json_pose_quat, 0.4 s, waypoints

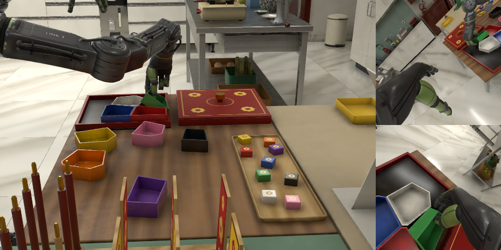R 555 -95 40, -20 -20 -96, 29 92 -26, 15, tips 15 31 124, 24 62 125, 6 62 125, -10 40 66, -21 39 59. L 500 276 275, 1 0 -100, -82 57 0, 96, tips 15 12 123, 21 -106 124, 4 -106 125, -13 -107 122, -28 -104 102. Base. Camera -78 -1327 495, 49 79 -37, 85 -53 -1
{"right": {"position": [0.555, -0.095, 0.040], "rotation": [0.085, -0.157, -0.977, 0.118], "gripper": 0.015, "thumb": [0.015, 0.031, 0.124], "index": [0.024, 0.062, 0.125], "middle": [0.006, 0.062, 0.125], "ring": [-0.010, 0.040, 0.066], "little": [-0.021, 0.039, 0.059]}, "left": {"position": [0.500, 0.276, 0.275], "rotation": [0.003, -0.466, 0.885, -0.001], "gripper": 0.096, "thumb": [0.015, 0.012, 0.123], "index": [0.021, -0.106, 0.124], "middle": [0.004, -0.106, 0.125], "ring": [-0.013, -0.107, 0.122], "little": [-0.028, -0.104, 0.102]}, "base": [0.000, 0.000, 0.000]}

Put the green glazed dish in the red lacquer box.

{"right": {"position": [0.556, -0.095, 0.111], "gripper": 0.016, "little": [-0.020, 0.039, 0.059]}, "left": {"position": [0.500, 0.275, 0.275]}}
